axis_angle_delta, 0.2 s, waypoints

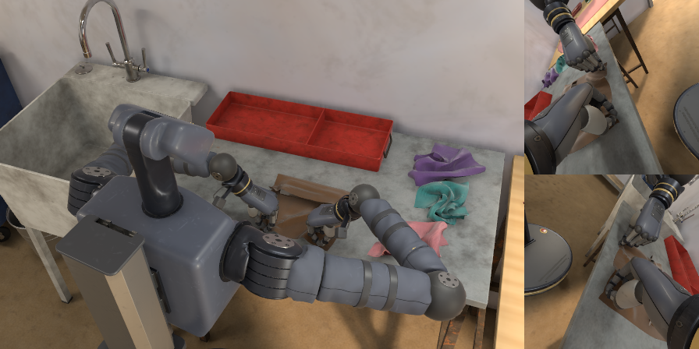R 387 -184 13, 0 -1 -100, -2 100 -1, 0, tips 14 42 122, 18 50 123, 7 45 63, -10 43 56, -22 42 51. L 367 -25 13, 0 0 -100, -24 97 0, 0, tips 10 -41 122, 18 -51 123, 6 -45 63, -11 -43 56, -22 -42 51. Base. Camera -472 -558 1141, 62 39 -68, 48 -87 -6

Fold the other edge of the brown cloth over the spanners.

right position: 0.1 -0.6 -0.4; rotation: 0.46 0.73 -0.50 0.7; gripper: 0.2; thumb: 0.1 -1.0 0.2; index: -0.3 1.2 0.3; middle: 0.0 -0.1 1.0; ring: 0.0 -0.2 0.8; little: 0.1 -0.2 0.7
left position: 0.1 0.1 -0.4; rotation: 0.82 0.49 0.31 0.3; thumb: 0.9 -2.7 -1.3; index: 0.4 2.3 -1.3; middle: 0.0 0.0 0.1; ring: 0.0 0.0 0.0; little: 0.1 0.1 0.1
base: 0.0 0.0 0.0
